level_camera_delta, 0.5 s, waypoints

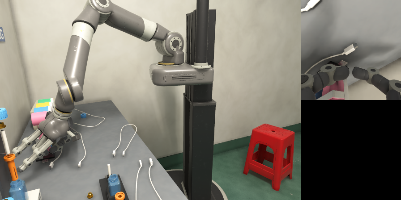R -406 404 708, -46 89 7, -45 -16 -88, 5, tips 0 -15 158, 30 125 157, 0 13 160, -30 125 157. Base. Camera 462, -1 28 96, 100 4 0

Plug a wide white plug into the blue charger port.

R474508501499509498501t500500500i500500499m500501500r500500499 B500500500
